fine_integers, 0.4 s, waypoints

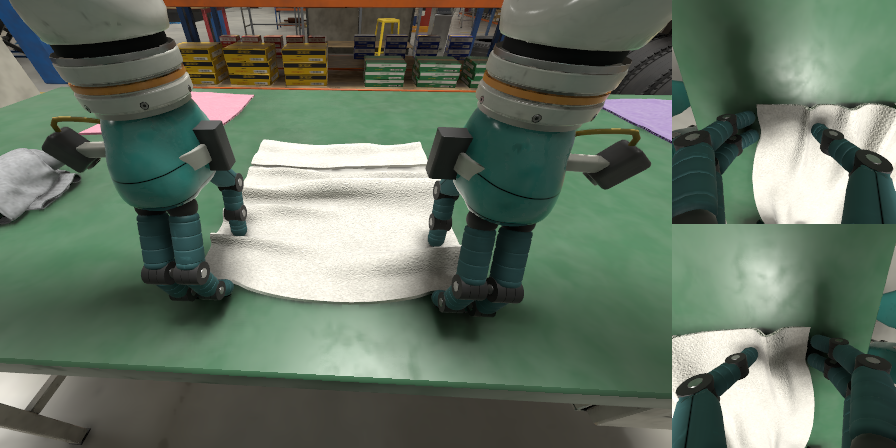R 350 -108 838, 3 2 -100, -100 5 -3, 56, tips 0 -38 145, 12 37 146, -12 34 147. L 364 113 838, 2 -4 -100, 100 -7 3, 60, tips 0 39 145, 12 -39 146, -12 -36 146. Base. Head 0 43. Camera 191 0 1038, 73 0 -68, 0 -100 0
34978,-10807,83779,-21448,22485,-79,5631,0,-3769,14506,1151,3714,14631,-1152,3429,14675,36407,11312,83772,22642,21148,-128,5972,0,3914,14524,1152,-3930,14604,-1151,-3604,14640,0,0,0,-3,7491

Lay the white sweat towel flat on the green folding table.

35608,-10891,83683,-21405,22438,-172,4381,0,-3106,14608,1152,3102,14631,-1151,2682,14678,37039,11303,83678,22598,21115,-34,4629,0,3145,14526,1152,-3277,14594,-1152,-2842,14641,-4,-2,0,-3,7488
